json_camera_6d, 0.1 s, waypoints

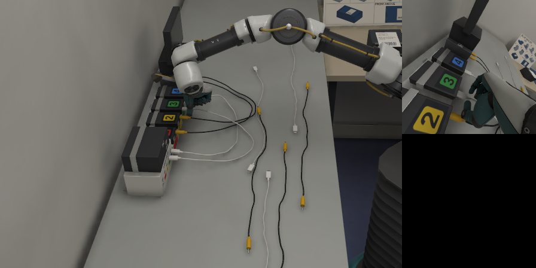R -26 -75 1603, -1 76 65, 25 -62 74, 9, tips 18 30 106, 18 64 108, 6 44 73, -9 40 66, -21 39 59. Base. Camera 1815, -8 -78 -62
{"arm": {"position": [-0.026, -0.075, 1.603], "rotation": [-0.967, -0.175, 0.185, 0.254, -0.622, 0.740], "gripper": 0.009, "thumb": [0.018, 0.030, 0.106], "index": [0.018, 0.064, 0.108], "middle": [0.006, 0.044, 0.073], "ring": [-0.009, 0.040, 0.066], "little": [-0.021, 0.039, 0.059]}, "base": [0.000, 0.000, 0.000]}

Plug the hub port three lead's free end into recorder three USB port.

{"arm": {"position": [-0.024, -0.080, 1.599], "rotation": [-0.968, -0.168, 0.188, 0.252, -0.625, 0.738], "gripper": 0.009, "thumb": [0.017, 0.030, 0.106], "index": [0.018, 0.064, 0.108], "middle": [0.006, 0.044, 0.074], "ring": [-0.010, 0.040, 0.066], "little": [-0.021, 0.039, 0.059]}, "base": [-0.001, -0.001, 0.000]}
